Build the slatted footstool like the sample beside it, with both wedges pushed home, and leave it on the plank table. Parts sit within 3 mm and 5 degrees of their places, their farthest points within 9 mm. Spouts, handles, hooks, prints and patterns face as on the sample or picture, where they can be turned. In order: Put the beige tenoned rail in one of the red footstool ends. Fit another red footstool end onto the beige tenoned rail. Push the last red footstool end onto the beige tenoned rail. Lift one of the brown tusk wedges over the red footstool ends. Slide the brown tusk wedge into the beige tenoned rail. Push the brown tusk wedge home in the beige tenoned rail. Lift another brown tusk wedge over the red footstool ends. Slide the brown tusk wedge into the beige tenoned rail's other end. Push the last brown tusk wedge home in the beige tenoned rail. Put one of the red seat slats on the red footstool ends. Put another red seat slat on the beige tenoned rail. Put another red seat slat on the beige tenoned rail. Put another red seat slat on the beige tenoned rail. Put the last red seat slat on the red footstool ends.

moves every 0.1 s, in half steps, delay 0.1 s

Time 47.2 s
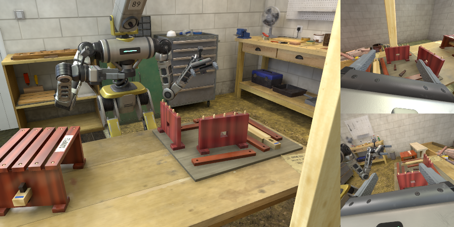C523 R446564517591512539540496408110e371604546 L543578579510507401404528492110e496630653

hold
B504500499
B515500498
B529500496
B542500494
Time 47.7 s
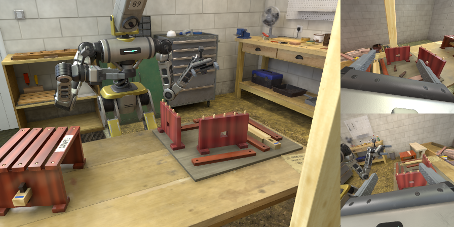C523 R447564514592512538539495408110e371604543 L545578575510507401404528493110e497630650

B551500492
B557499491
B559499491
B557499491
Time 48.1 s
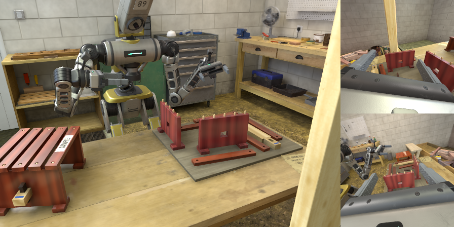C523 R455564493592512536537496407110e379604526 L553578551507507401404528495110e507630629

B552500492
B543500493
B531500495
B516500497
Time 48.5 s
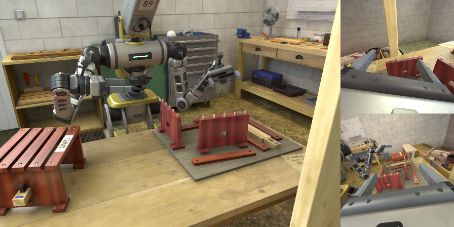C523 R461564472593512534535496406110e386603506 L561578528505507400404528497110e517630607

hold
hold
hold
hold
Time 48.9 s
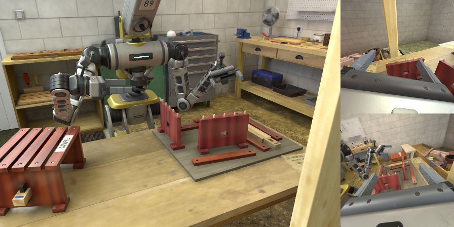C523 R461564471593512534535496406110e387603503 L561578527504507400404528498110e518629603

hold
hold
R513504506499500502460 L508508503507496504460
R527510513498502506460 L518518505513494509460
R548518521497504512460 L529528507520490513460
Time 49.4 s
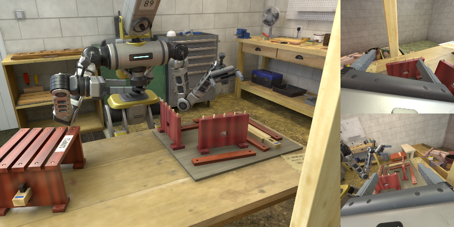C523 R462565471593512534534496406089e387604503 L562579527505509401404527497108e519629603

R568526527495504516474 L533534507528486516482
R582530531493506519500 L537538505531486518500
R588534533490506522500 L539542502531486518500
R592536531492506523500e545494486 L540544500531486515500
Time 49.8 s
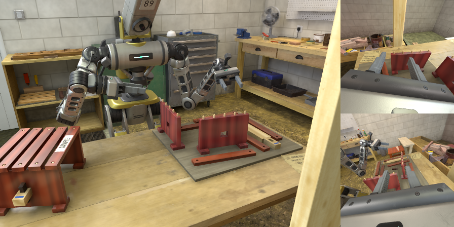C523 R476570477592524530532496405044e391604502 L569586528512529405402517493059e527628604

R591536528492506523500e555492485 L539546499532486513500
R593536526492506523500 L537550498532484513500
R593536522492506523500 L539554499532484513500e531488489
R594534520492504523500 L537558502530484512500
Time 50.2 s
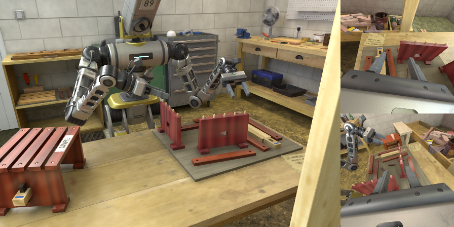C523 R497578483587542524529495404044e402602499 L578596528518552416402508484059e536624604

R595534518495502523500 L534562506530482512500e528486511
R594536517497502524500 L535568508529480514500e533484526
R592536516497502524500 L535572508529480514500e535480527
R593534514495502526500 L536572504526480515500e533480519
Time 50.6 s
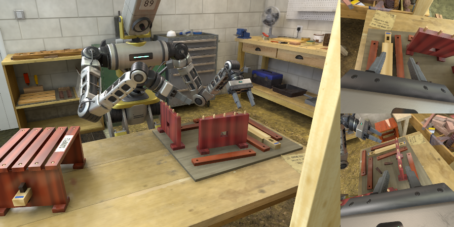C523 R517585487579558520528496404044e419596496 L586610529521572433404503472059e542621606

R593532514497502527500 L533570500523482512500e526484505
R586530515498504525500 L525554497518488509500e523486501
R575524513498504522500 L517534496511492505500e525484506
R554516508496504517500 L508516498505496503500e515488507
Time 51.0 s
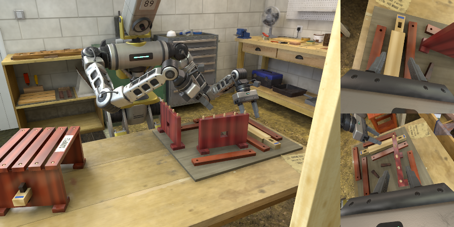C523 R537593491566573518527499404044e439586497 L593625529522584450408500461059e549617608

R534510506497502512500
R516504501
R504500500 L500500500
hold
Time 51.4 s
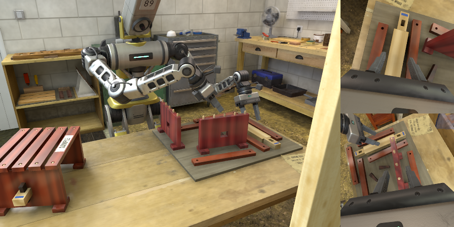C523 R546595492559579515526500403044e448578501 L594627529521585453409500459059e551616608

hold
R500512500 L500510500
R500524500 L499522502
R499536502502502501500 L497532501
R497542501 L497536501
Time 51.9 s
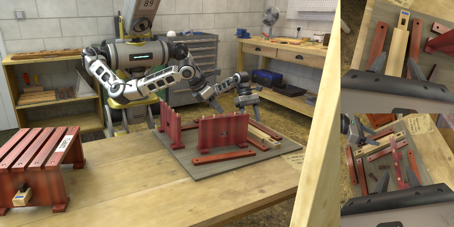C523 R546597492559579515525500403044e448580501 L594629529521585453409500459059e550617609

R498542499 L499538502
R500540500 L500536500
R502538501 L500532500
R500536500 L500524500500500500460
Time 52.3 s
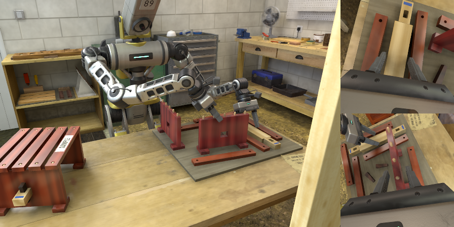C523 R546606492559579515525500403044e446584502 L593637529521585452409500459059e547618611

R500532500 L500514500500500500460
R500526500 L500504500500500500460
R500514500 L500504500500500500490
R500504500 L500504500500500500490
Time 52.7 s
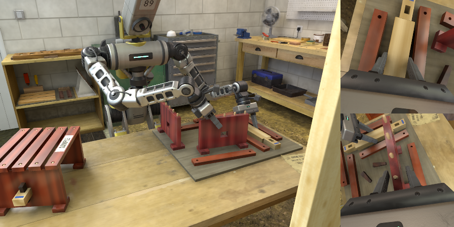C523 R546613493559579515525500403044e446587503 L593640529521585452409500459051e546619612

L500504500500500500490
R500500500500500500460
R500500500500500500460
R500500500500500500471
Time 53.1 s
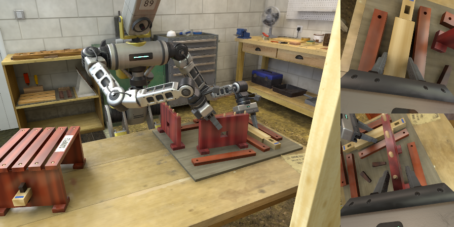C523 R546614493559579515525500403030e446588503 L593640529521585452409500459051e546619612

hold
R500492500 L498496499
R498478499e503496499 L497482498
R481462488500504500500 L483462494500508500500
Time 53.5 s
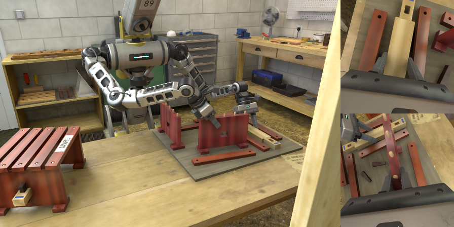C523 R545613492559579515525500403018e445588503 L593639529521585453409500459051e546619612

R454452475499510497500 L459450486500520500500e512494489
R428456461499516497500 L437450476500530500500e509496487
R414468452501520498500 L425460473500536500500e508496488
R411480450501526498500 L425468473498538499500e508496488
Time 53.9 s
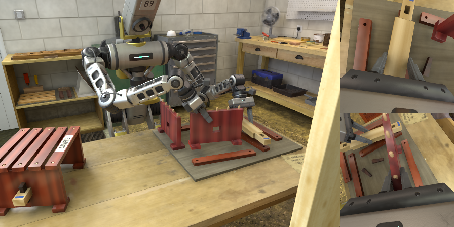C523 R534604486560579509516500401018e438588498 L583630525513586450403500475051e548618610

R414488452501532498500 L423474472500536500500e508498484
R424492459500534500500 L422474474500536500500e509496479
R438494463500536500500 L422474474500538500500e509496475
R450498470501536498500 L422474474500538500500e508496469
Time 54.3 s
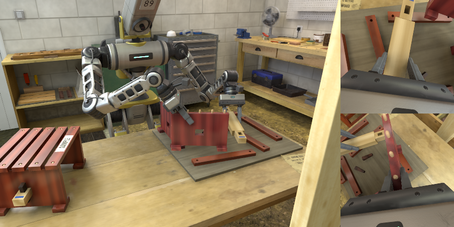C523 R516602476561579495491500400018e422592494 L566624519499586448400500503051e550617606

R456500472501536498500 L422474474500538500500e512494467
R461500475500536500500 L422474474499536502500e524482473
R465502477500536500500 L422474474499536502500e523480467
R470502483501532498500 L423476472500536500500e520482458
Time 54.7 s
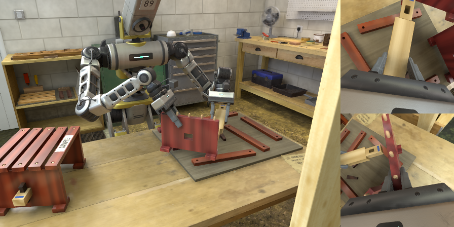C523 R507603470557580478464500407018e415595494 L549619513484586451405500531051e553614599

R475502487501526498500 L425478466500532500500e519480453
R485500490498518499500 L442484465499522502500e509484453
R493498496 L461490468499512502500
L479496477
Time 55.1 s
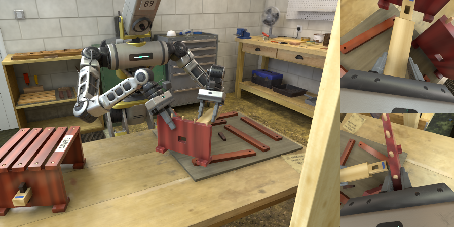C523 R502603467552579469448500415018e413597495 L534615506474586455414500550051e557610589

L492498490
hold
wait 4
L501498503
hold
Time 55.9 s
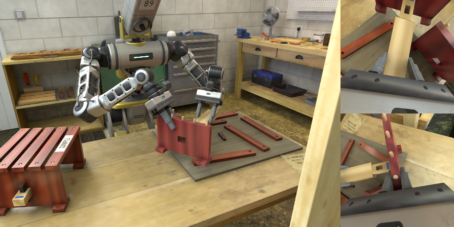C523 R502603467552579469448500414018e413597495 L532615504474585455414500551051e556610586

hold
hold
L497496493499502502500
L494496487501502503500
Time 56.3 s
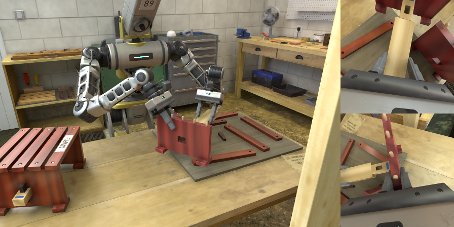C523 R502603467552579469448500414018e413597495 L532615504473585455414500551051e556610586

R500498500499500497500 L491496485
L491496487
R501498503 L491498487
R501498506 L489498484
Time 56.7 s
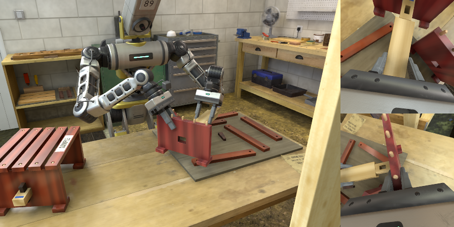C523 R503603467553579469448501414018e412597495 L531614501472585456414499552051e555610583

R505496510 L485498476
R507496514 L480498468
R510496518 L478498464
R511496519 L477498462
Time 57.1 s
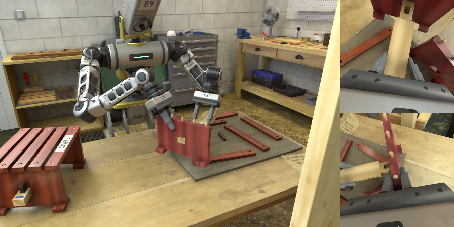C523 R502604467551579466446498416018e413597495 L528614496472586457415499552051e554609578

R511496519 L477498462497500501500
R511496519 L476498463
L478498464
L482498469
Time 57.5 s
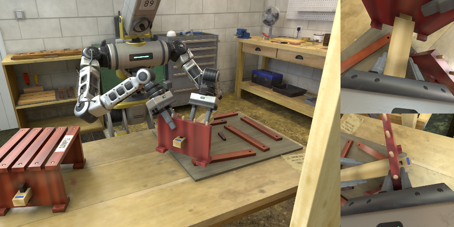C523 R503604468551579466446498416018e413597495 L524614489472586457415499552051e551608571

L489498481
hold
hold
R509496513509494494500 L495498497
R505496508510494492500 L497498501e493508503
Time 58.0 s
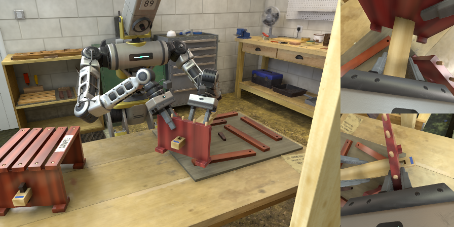C523 R503604468550579465446497416018e413597495 L523614486472586457415499553051e550607569

R500496500511494490500 L497498501
R496496495510496492500 L498500499499500502519
hold
L500498500
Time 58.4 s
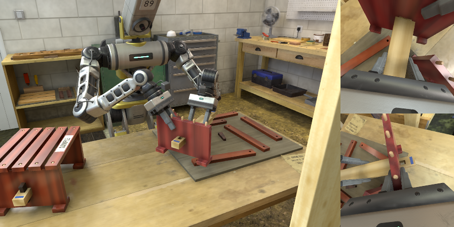C523 R502604467554579472448505415018e412597495 L523614487472585456415499552053e550608569

R500496500
L500498500
L500486500
L498468503500498500500
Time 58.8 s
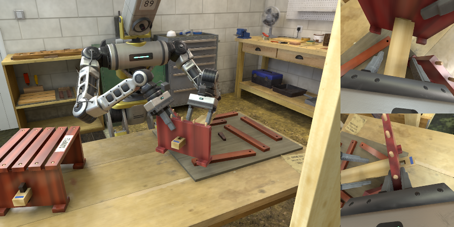C523 R502604467554579472448505415018e412597495 L523614487472585456415499552070e550608569

L490448512501490498500e517474485
L479436525506480499474e530460483
L473442535507472500500e531456484
R497496501 L469456542507468500500e529460485
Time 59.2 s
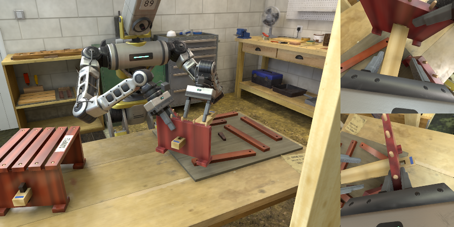C523 R502604467554579472448505415018e412597495 L520604489476586455411498545059e553603566

R488494492499504497500 L467468543508466498500e522460484
R473492483499510497500 L465474544510466499500e517456478
R450492468501518498500 L464480546509464501500e512458477
R429492455501526498500 L464486546509464501500e507460474
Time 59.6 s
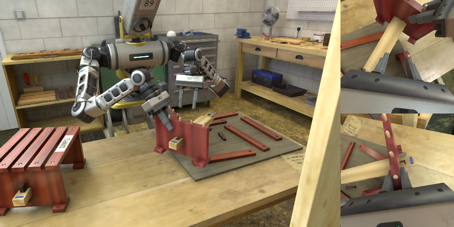C523 R499603465553579470445505417018e410597495 L513596498488589456402497521044e558593562

R414490449500532496500 L463490547509466501500e501458469
R403490452500532496500 L461494549510466499500e498454466
R396494459499530497500 L461500549510464499500e498446466
R394496470499528497500 L461506549509464501500e497438467
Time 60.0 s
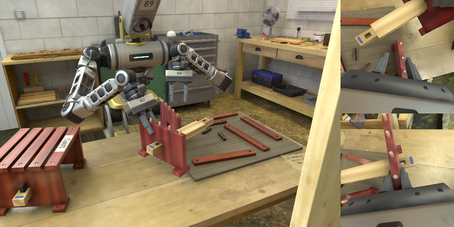C523 R481602455546579459428506431018e398598496 L505593509500592460400497495044e559584556

R391500485499522497500 L461514549509466501500e488444466
R391502496500518500500 L464520546509468501500e484456469
R392506509500516500500e414502542 L476524530507478500500e491468480
R396508521499512497500 L488526516503488499500e500482493
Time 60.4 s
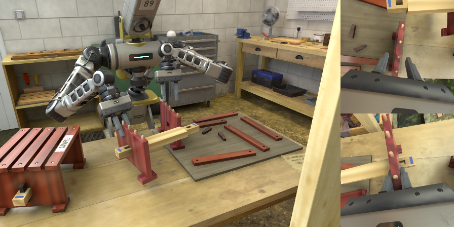C523 R457603450538579452417506445018e380598501 L497596519509594467405499469044e557573548

R402510527499506497500 L496518507e504490500
R412510529498504499500
R434508524
R459504516500502500500 L500500500502500501500
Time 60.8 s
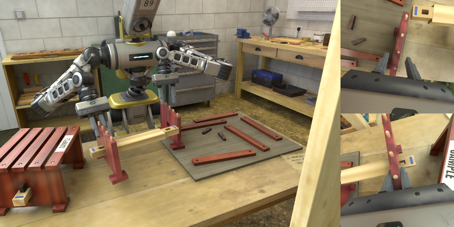C523 R435605456535579449414506450018e359595514 L495600521512594469407500464044e557570548

R481500507
hold
hold
L500512500e503492502
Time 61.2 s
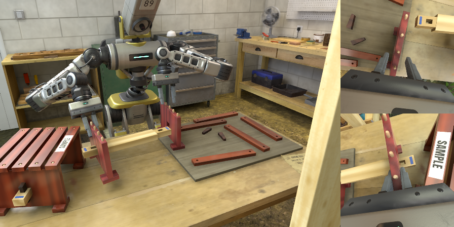C523 R430606458534579449413506450018e354592518 L495600521511595469407499464044e557570548

L500528500e510486506
L500538500e513488509
R502496501498500496500 L500544500e507490507
L500544500e508486505
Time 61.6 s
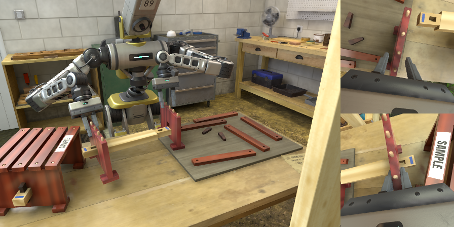C523 R430606458534579449413506451018e354592518 L495605521511595469407499464044e559568549

L502540501e507486504
L502536501
L500530500500500500500
L499516502
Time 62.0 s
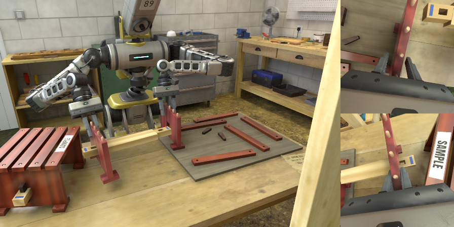C523 R430606458534579449413506450018e354593518 L495615521511595469407500464044e560566550

L499504502
hold
L500500500500500500460
L500500500500500500460
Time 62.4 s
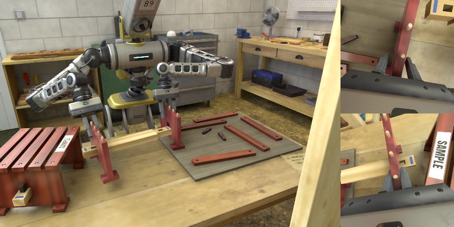C523 R430606458534579449413506450018e354593518 L495617521511595469407500464044e560568550

L500500500500500500460
L500500500500500500483
L500498500
L500486500
L503472495500498500500
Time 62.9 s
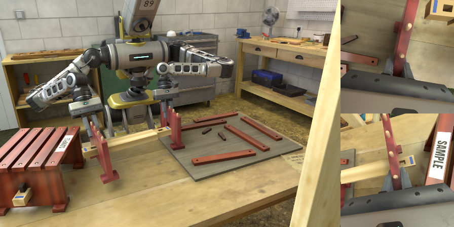C523 R430606458534579449413506450018e354593518 L495617521511595469407500464018e560568550

R499494502 L510462473498494499500
L519460448498490499500
L527472425498488499500
L530488412497486501500
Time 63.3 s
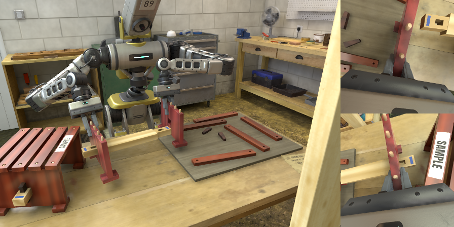C523 R430606458534579449413506451018e354593518 L497610515513595470408500460018e560564549

L520496413497486501500
L506496423498488499500
L490494449498492499500
L480496473
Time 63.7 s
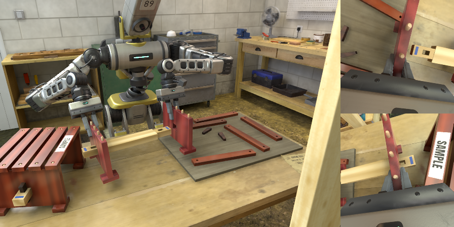C523 R430606458534579449413506451018e354593518 L502609497516595472413500451018e557563546

R502496501 L484498488
L495498497
hold
hold
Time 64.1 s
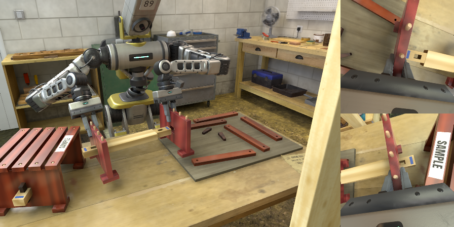C523 R430606458534579449413506450018e354593518 L499609493516595472413500450018e553563543

L491496499
L484496495
L483496494
L485498493
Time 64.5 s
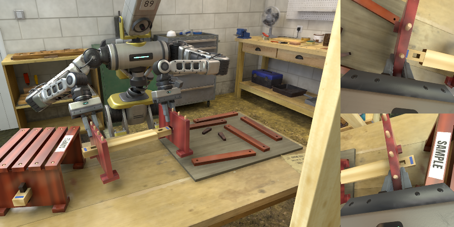C523 R430606458534579449413506451018e354593518 L497609492516595472413500450018e552562542

L484498492
L480498490500502500500
R505496503 L471496486
R510498506499498497500 L462496481
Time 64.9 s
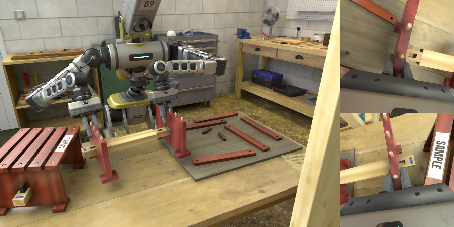C523 R429606457534579448413505451018e354592518 L495609491517595472414501450018e549562539

R513498509499496497500 L456496479
R515496510499496497500 L456494479
R517496511499496497500 L456494479
R517498511499494497500 L456494479
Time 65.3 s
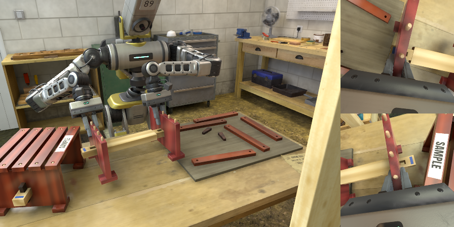C523 R430606458531579447413502451018e354593517 L488609487518595473414503449018e541562535

R517498511 L458496480495504504500
R517498511500494496500 L464496482
L476494489497504505500
hold
